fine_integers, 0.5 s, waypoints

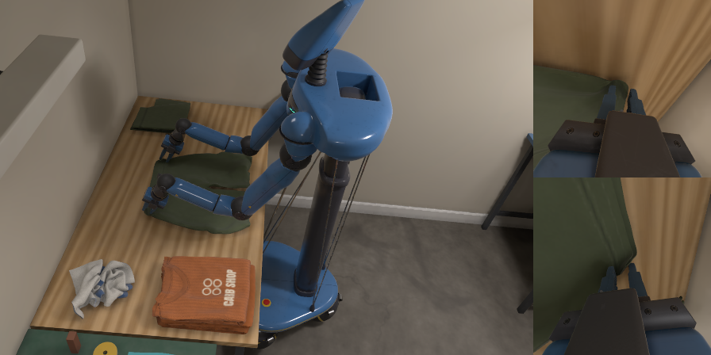R 655 -255 34, 43 0 -90, 90 0 43, 24. L 655 94 33, 42 -17 -89, 90 0 43, 24. Base. Camera 235 1457 1479, -4 -75 -66, -99 -4 10
65476,-25514,3393,19754,19726,4472,2410,65500,9386,3252,19436,18689,2665,2389,0,0,0

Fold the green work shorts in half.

69145,-25531,3076,20277,20240,3665,2810,69100,9420,2968,19826,19206,1839,2789,6,11,-1
